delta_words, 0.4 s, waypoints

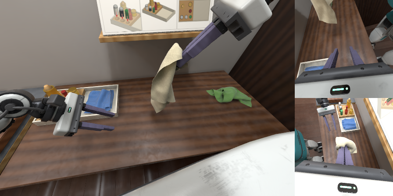R 95 162 286, -56 82 11, 20 0 98, 2. L -150 389 215, 67 71 20, 14 14 -98, 48. Base. Head -19 49. Camera 1302, 0 75 66, 100 0 0

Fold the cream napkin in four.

R close 2 L right 22 down 6 near 2 tipaway 4 cw 1 tipright 12 B500500500 E501500
